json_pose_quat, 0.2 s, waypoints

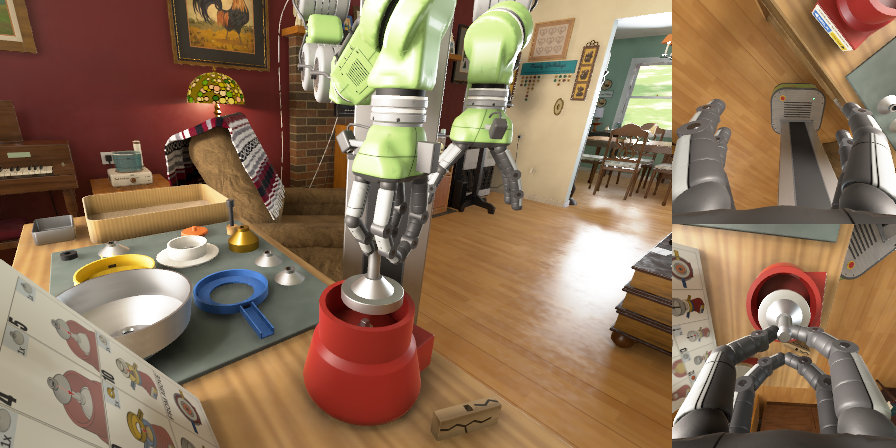R 581 -23 225, 0 0 -100, -78 62 0, 9, tips 18 -11 145, 18 14 145, -18 6 146, -18 -4 146. L 369 124 244, 0 0 -100, 0 -100 0, 126, tips 18 74 147, 18 -74 147, -18 -74 147, -18 74 147. Base. Camera 975 -39 395, -93 -11 -34, -13 99 4
{"right": {"position": [0.581, -0.023, 0.225], "rotation": [0.001, 0.434, -0.901, -0.001], "gripper": 0.009, "thumb": [0.018, -0.011, 0.145], "index": [0.018, 0.014, 0.145], "middle": [-0.018, 0.006, 0.146], "ring": [-0.018, -0.004, 0.146]}, "left": {"position": [0.369, 0.124, 0.244], "rotation": [0.001, 1.000, 0.000, -0.001], "gripper": 0.126, "thumb": [0.018, 0.074, 0.147], "index": [0.018, -0.074, 0.147], "middle": [-0.018, -0.074, 0.147], "ring": [-0.018, 0.074, 0.147]}, "base": [0.000, 0.000, 0.000]}

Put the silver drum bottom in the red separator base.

{"right": {"position": [0.577, -0.027, 0.210], "rotation": [-0.002, 0.434, -0.901, -0.002], "gripper": 0.000, "thumb": [0.018, 0.008, 0.135], "index": [0.018, -0.015, 0.129], "middle": [-0.018, -0.025, 0.126], "ring": [-0.018, 0.026, 0.126]}, "left": {"position": [0.369, 0.124, 0.245], "rotation": [0.000, 1.000, 0.000, 0.000]}}
